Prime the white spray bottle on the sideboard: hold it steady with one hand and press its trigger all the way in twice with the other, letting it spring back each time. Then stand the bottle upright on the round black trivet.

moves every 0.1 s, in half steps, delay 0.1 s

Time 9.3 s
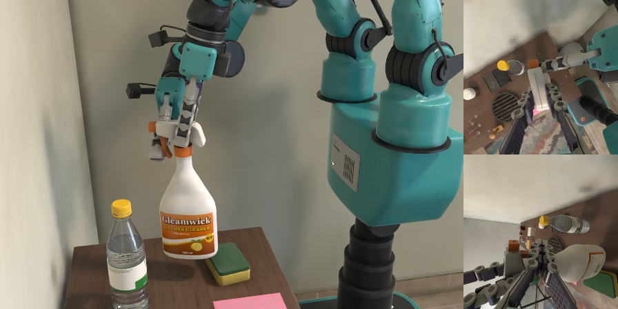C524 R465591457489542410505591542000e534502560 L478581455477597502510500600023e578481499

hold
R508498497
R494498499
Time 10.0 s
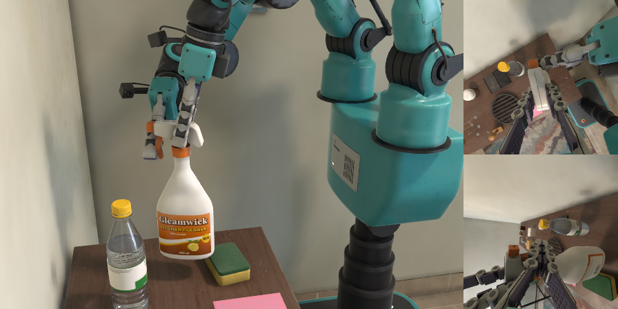C524 R461591457491542410505591542000e533503561 L476581455475597502509500600023e578482499

hold
hold
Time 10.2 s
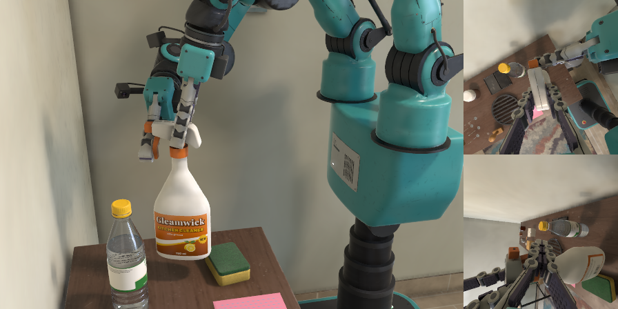C524 R460591457491542410505591542000e532504561 L476581455474596502509500600023e578482499

R508502499
R520502498
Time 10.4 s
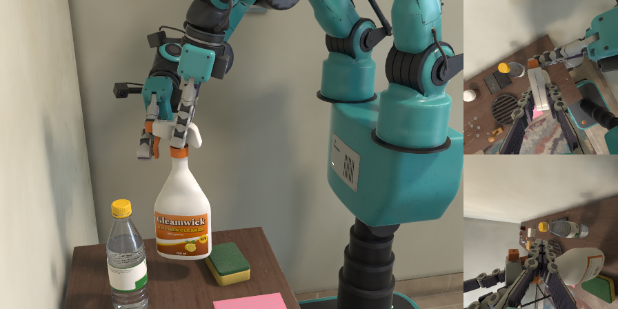C524 R459591457491542410504591542000e531505561 L476581455474597502509500600023e578482499

R532502495
R540500494
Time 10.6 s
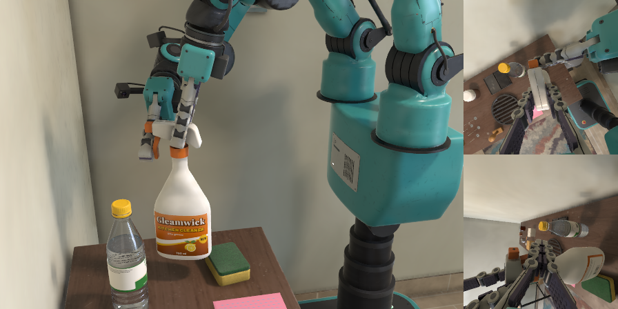C524 R460591457491542410504591542000e532504561 L476581455474597502509500600023e578482499

R544500494
R542500494
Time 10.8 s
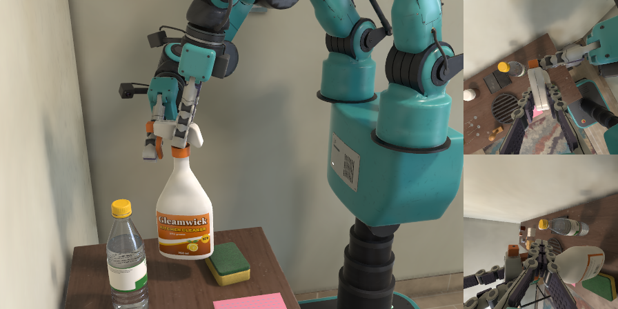C524 R462591457490542410504591542000e533504561 L476581455475597502509500600023e578482499

R534500495500498500500
hold
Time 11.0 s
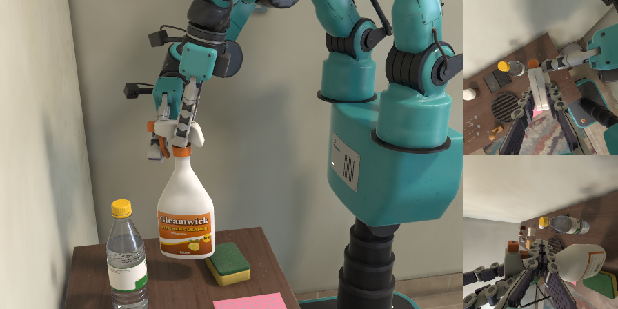C524 R465591457490542410505591542000e534503561 L477581455476597502509500600023e578481499

hold
hold
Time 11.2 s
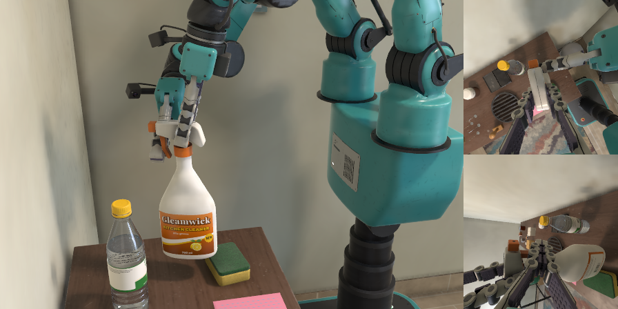C524 R465591457490543410505591542000e534502561 L477581455476597502509500600023e578481499

R502498498
R486496501 L494500497
R469490517 L499500488
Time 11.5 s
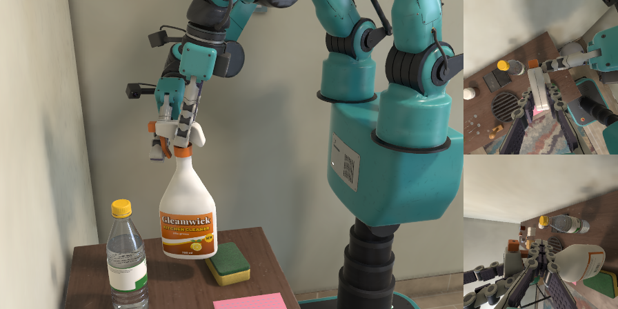C524 R464591457490543410505590542000e534503561 L477581455476597502509500600023e578481499

R463482537 L508500473
R474468571 L518500452
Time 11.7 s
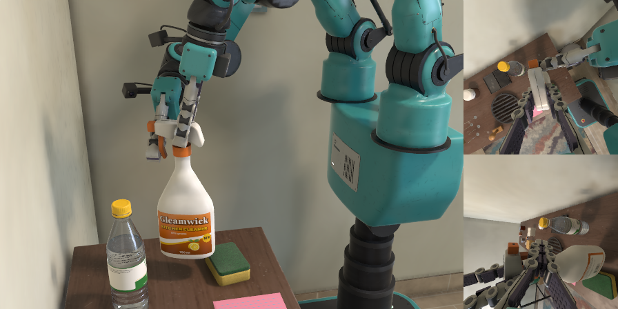C524 R462591457490543410504590542000e533503561 L477581455475597503510500600023e578481499

R489456597 L532498435
R504450606 L545496418
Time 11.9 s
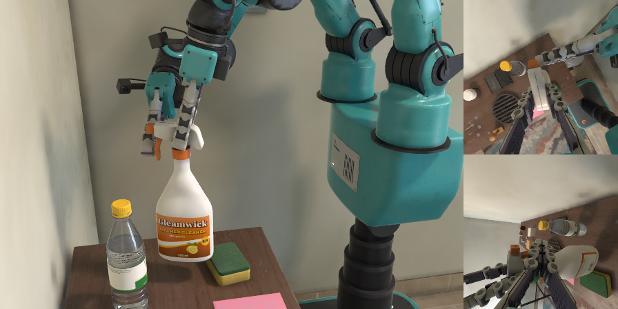C524 R460589462491543410504590542000e533502563 L477581452474596502509500600023e578482498

R511452601 L553496401
R511462579 L558498382
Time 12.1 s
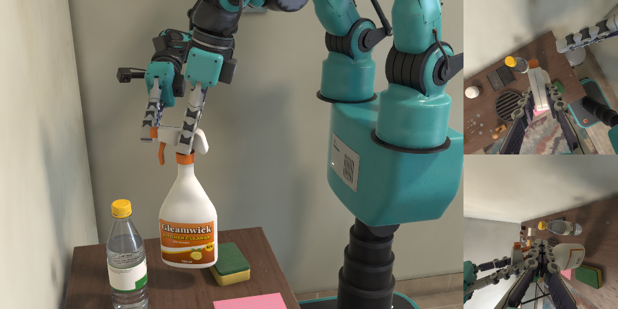C524 R459584472491542410504591542000e536496571 L481581445474596503509500600023e578482496

R507474558 L559498372
R505484534 L558498364
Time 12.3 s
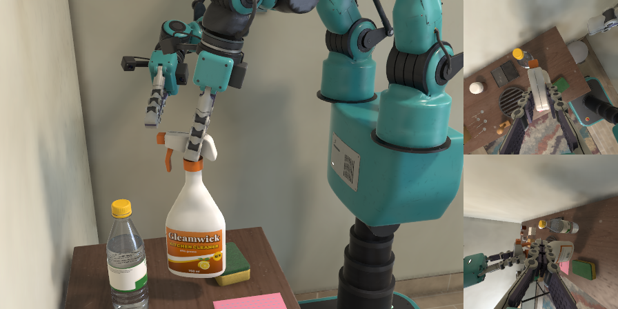C524 R460581478491542410504591542000e537495573 L484581439474596503509500600023e578482494

L556498360
L554498359
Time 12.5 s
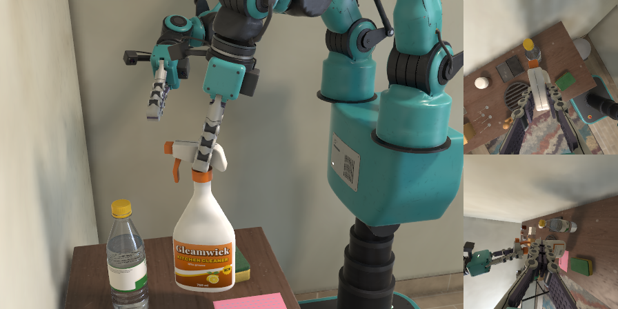C524 R460580481491542410504591542000e539493575 L488581428474596503509499600023e577483490

L550498359
L542502366
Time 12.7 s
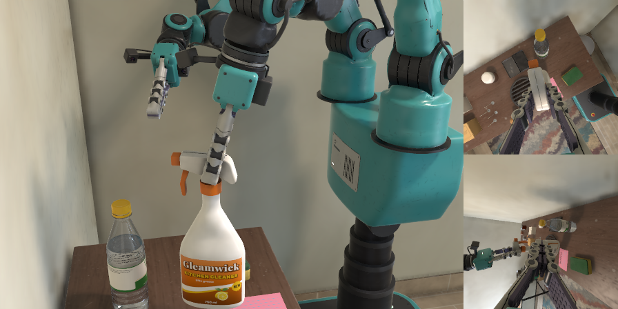C524 R460579482491542410504591542000e539493575 L492581418474597503509500600023e576485486

L537506378
L531512399
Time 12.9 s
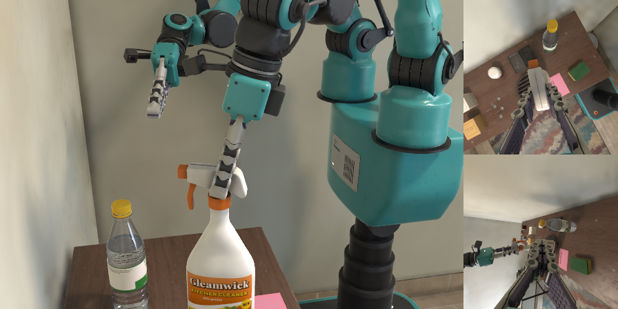C524 R460579482491542410504591542000e539493575 L495581407474597503509500600023e575488480

L525518419
L517524444
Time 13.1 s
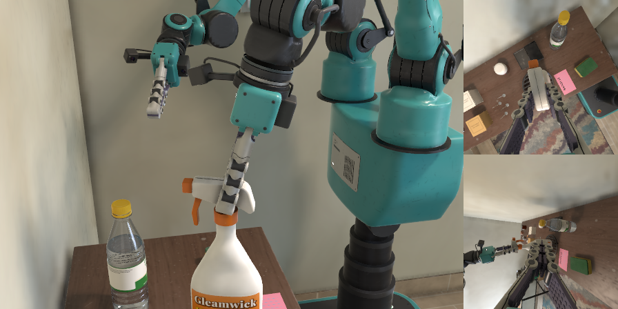C524 R460579482491542410504591542000e539493576 L498582398474597503509500600023e574490475

L511524465
L508518481
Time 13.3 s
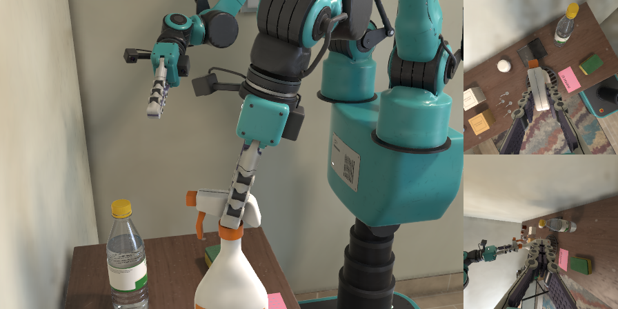C524 R460579482491542410504591542000e539493576 L499584393474597502509500600023e573492472

L505510491500500500500
hold
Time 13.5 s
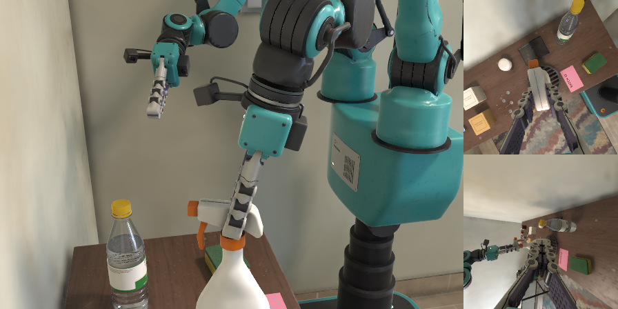C524 R460579482491542410504591542000e539493576 L500586391474597502509500600023e572493470

hold
hold
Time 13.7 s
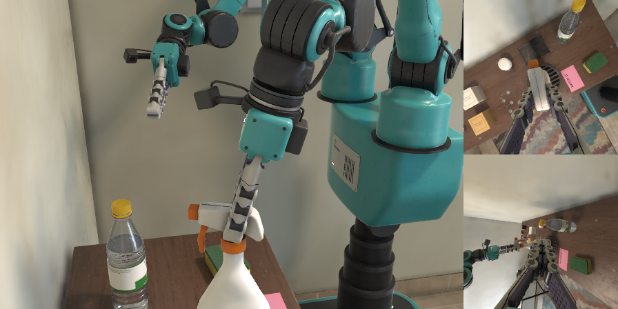C524 R460579482491542410504591542000e539493576 L500587391474597502509500600023e572494470

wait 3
L502496500
hold
hold
L502500500
L504504498
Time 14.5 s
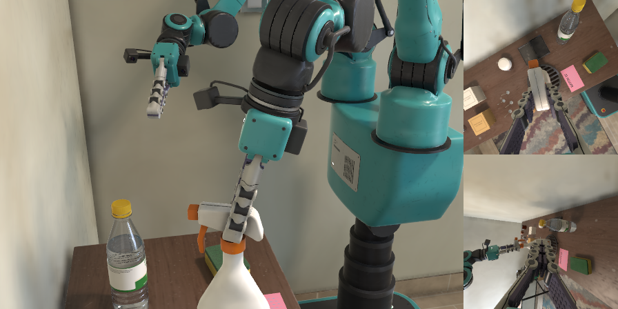C524 R460579482491542410504591542000e539493576 L500587391474597502509500600023e572494470

L504508498
L504510498
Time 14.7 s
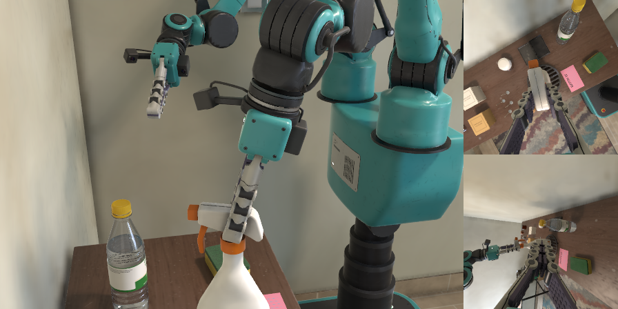C524 R460579482491542410504591542000e539493576 L500587391474597502509500600023e572494470

L504510498
L504510500
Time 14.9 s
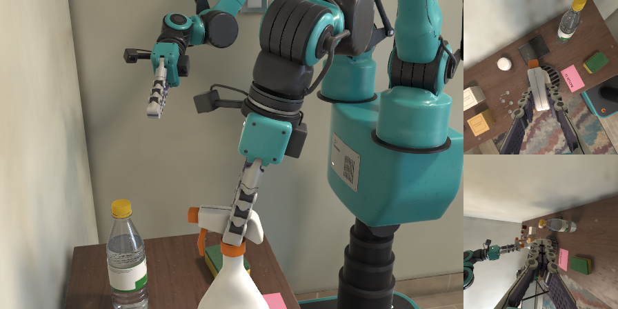C524 R460579482491542410504591542000e539493576 L500589391474597502509500600023e572494469

L504510500
L502512500
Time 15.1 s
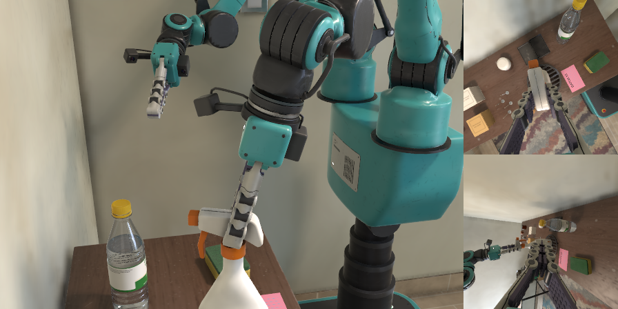C524 R460579482491542410504591542000e539493576 L500589391474597502509500600023e572494469

L502514498
L502498498
